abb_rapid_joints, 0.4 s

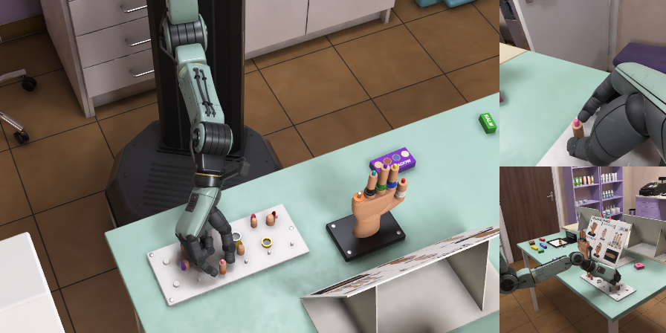R joints -21 5 95 -21 -51 81, 667 196 38, 41 50 -76, 77 -64 0, 13, tips 19 33 149, 21 79 150, 8 52 90, -13 48 80. Torso joints 669. Base. Camera 1562 367 1562, -60 -8 -79, -14 99 1
MoveAbsJ [-21.1,5.1,94.5,-20.7,-50.9,80.7], vmax, fine, tool0;
g_MoveTo 13.3;
Set_thumb [19.4,33.4,148.6];
Set_index [20.6,79.1,150.0];
Set_middle [7.8,52.4,89.6];
Set_ring [-13.3,48.3,79.8];
Set_torso [669.1];
Set_base [0.0,0.0,0.0];

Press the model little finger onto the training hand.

MoveAbsJ [-21.2,5.2,94.1,-21.0,-50.7,81.0], vmax, fine, tool0;
g_MoveTo 8.9;
Set_thumb [19.4,37.4,148.6];
Set_index [20.6,75.6,150.0];
Set_middle [8.0,52.7,89.4];
Set_ring [-13.3,48.2,79.1];
